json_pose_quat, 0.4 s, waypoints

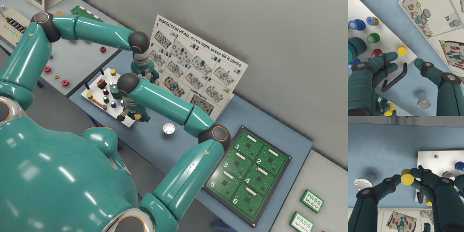R 321 50 104, 1 2 -100, -8 100 2, 13, tips 0 -16 145, 12 15 146, -12 14 147. L 464 134 102, -1 0 -100, 70 -71 0, 30, tips 0 24 145, 12 -23 146, -12 -23 146. Base. Camera 99 -273 897, 36 24 -90, 60 -80 2
{"right": {"position": [0.321, 0.050, 0.104], "rotation": [0.004, -0.040, 0.999, 0.008], "gripper": 0.013, "thumb": [0.000, -0.016, 0.145], "index": [0.012, 0.015, 0.146], "middle": [-0.012, 0.014, 0.147]}, "left": {"position": [0.464, 0.134, 0.102], "rotation": [0.000, -0.926, -0.378, 0.003], "gripper": 0.030, "thumb": [0.000, 0.024, 0.145], "index": [0.012, -0.023, 0.146], "middle": [-0.012, -0.023, 0.146]}, "base": [0.000, 0.000, 0.000]}

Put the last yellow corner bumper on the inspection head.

{"right": {"position": [0.299, 0.129, 0.069], "rotation": [0.004, -0.040, 0.999, 0.015], "gripper": 0.000, "thumb": [0.000, 0.006, 0.134], "index": [0.012, -0.003, 0.138], "middle": [-0.012, -0.006, 0.138]}, "left": {"thumb": [0.000, 0.023, 0.145], "middle": [-0.012, -0.022, 0.146]}}
